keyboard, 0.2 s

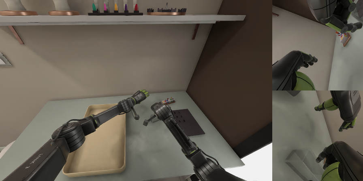R 158 558 433, 43 88 18, -39 0 92, 29, tips 15 15 125, 15 75 126, 6 44 74, -10 40 66, -22 39 60. L 47 533 564, 13 71 69, -80 49 -35, 96, tips 15 12 123, 21 -106 124, 4 -106 125, -13 -107 122, -28 -104 102. Base. Head -8 38. Camera 609, 0 62 78, 100 0 0

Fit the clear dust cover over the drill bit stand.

R> x6 thumb 0 2 0 index 0 -4 0
